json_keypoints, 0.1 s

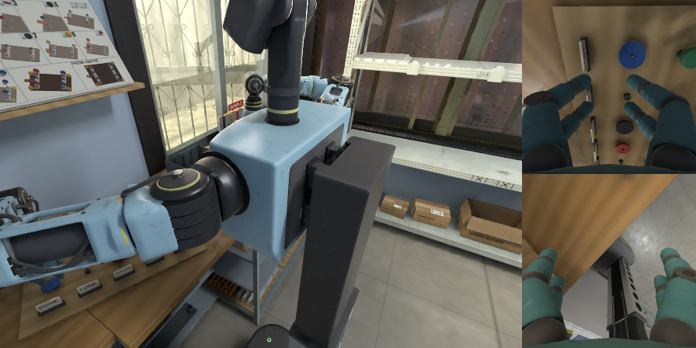R 347 -299 272, 0 0 -100, -68 -73 0, 112, tips 19 -66 131, 19 66 131, -19 66 131, -19 -66 131. L 522 374 103, 0 -1 -100, 94 -34 0, 39, tips 19 27 132, 19 -28 131, -19 -27 131, -19 27 131. Base. Camera -190 420 676, 49 -70 -52, -82 -58 0
{"right": {"points": [346.9, -298.6, 391.6, 391.9, -250.7, 271.5, 301.7, -346.7, 271.7], "thumb": [18.6, -65.9, 131.1], "index": [18.6, 65.8, 131.2], "middle": [-18.6, 65.7, 131.2], "ring": [-18.6, -65.8, 131.2]}, "left": {"points": [522.8, 375.2, 223.3, 549.9, 364.0, 103.3, 494.8, 384.3, 103.3], "thumb": [18.7, 27.3, 131.5], "index": [18.6, -27.6, 130.9], "middle": [-18.6, -27.2, 130.9], "ring": [-18.6, 27.0, 130.6]}, "base": [0.0, 0.0, 0.000]}

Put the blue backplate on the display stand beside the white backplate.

{"right": {"points": [347.4, -299.8, 391.2, 392.2, -251.5, 271.2, 302.1, -347.5, 271.2], "index": [18.6, 65.7, 131.2], "ring": [-18.6, -65.7, 131.2]}, "left": {"points": [523.5, 374.5, 223.2, 550.8, 363.3, 103.2, 495.2, 383.8, 103.3], "thumb": [18.7, 27.3, 131.6], "index": [18.6, -27.8, 130.9], "middle": [-18.6, -27.3, 130.9], "ring": [-18.6, 27.2, 130.6]}, "base": [-1.1, 20.1, 0.009]}
